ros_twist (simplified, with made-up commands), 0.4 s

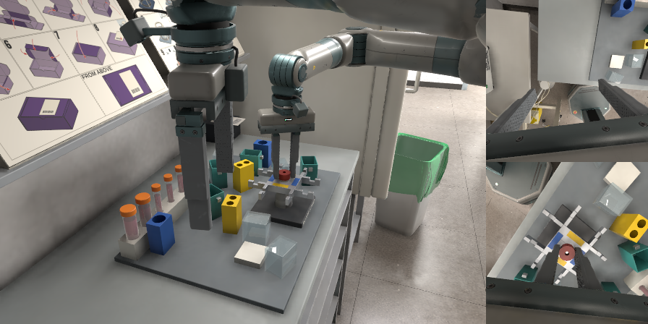R 568 -238 1021, 0 0 -100, 96 27 0, 31. L 635 204 1231, 0 0 -100, 0 -100 0, 128. Base. Camera 523 620 1484, 15 -88 -45, -99 -16 -2

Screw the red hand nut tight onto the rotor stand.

right_twist: {linear: {x: 0.000, y: 0.000, z: -0.002}, angular: {x: 0.00, y: 0.00, z: 0.00}}
right_gripper: {position: 0.045}
left_twist: {linear: {x: 0.000, y: 0.000, z: 0.000}, angular: {x: 0.00, y: 0.00, z: 0.00}}
left_gripper: {position: 0.128}
cmd_vel: {linear: {x: 0.000, y: 0.000}, angular: {z: 0.000}}
